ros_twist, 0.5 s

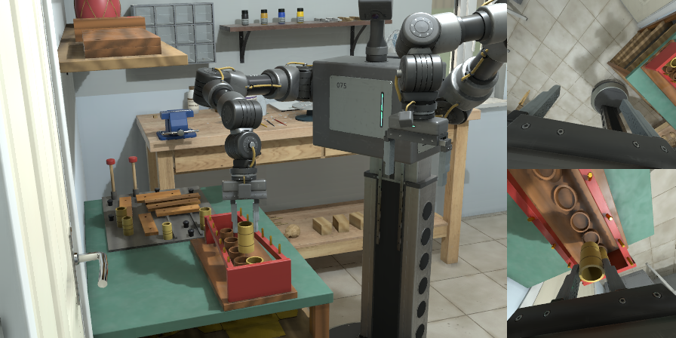R 590 -24 162, 18 18 -97, -72 70 0, 40. L 499 390 364, 0 0 -100, 0 -100 0, 110. Base. Camera 1559 967 740, -68 -67 -29, -70 72 -3

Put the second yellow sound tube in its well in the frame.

right_twist: {linear: {x: 0.000, y: 0.008, z: -0.069}, angular: {x: 0.00, y: 0.01, z: 0.02}}
right_gripper: {position: 0.033}
left_twist: {linear: {x: 0.000, y: 0.000, z: 0.000}, angular: {x: 0.00, y: 0.00, z: 0.00}}
left_gripper: {position: 0.110}
cmd_vel: {linear: {x: 0.000, y: 0.000}, angular: {z: 0.000}}
